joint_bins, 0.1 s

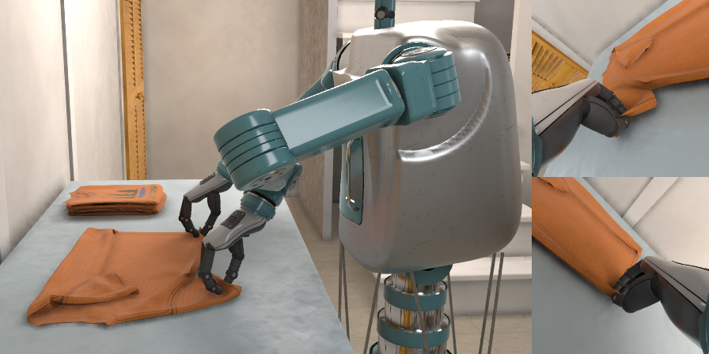R joints 44 48 -66 129 12 -84 75, 433 -184 794, 3 0 -100, 100 -7 3, 2, tips 16 42 121, 21 58 123, 4 60 124. L joints 85 26 -115 127 35 -105 141, 392 134 794, 3 1 -100, -85 -53 -3, 6, tips 16 -40 121, 21 -59 123, 4 -63 123. Torso joints 260. Base. Camera 411 1287 1247, -8 -97 -22, -100 8 1

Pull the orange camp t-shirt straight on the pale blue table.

128 128 128 127 128 128 128 0 128 129 128 128 128 128 128 127 128 128 128 128 127 128 129 127 4 128 126 127 128 128 128 128 129 127 128 128 128 128
